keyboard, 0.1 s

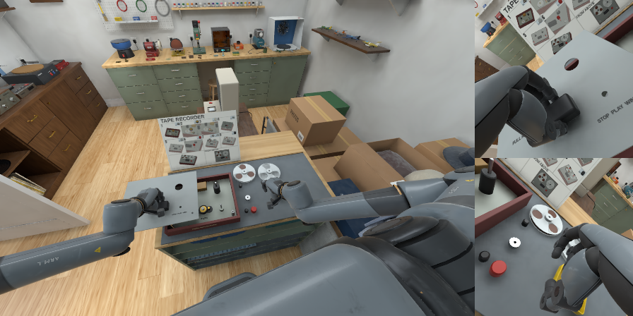R 145 644 342, 0 100 0, -29 0 96, 20, tips 18 21 108, 26 72 109, 6 44 75, -13 40 67. L -314 605 274, -1 100 2, 19 2 -98, 29, tips 17 -24 123, 26 -69 125, 6 -69 124, -15 -69 121. Base. Head -19 49. Camera 752, 0 75 66, 100 0 0

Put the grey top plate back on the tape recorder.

R> d22 f4 w2 L> d19 f1 w4 x15
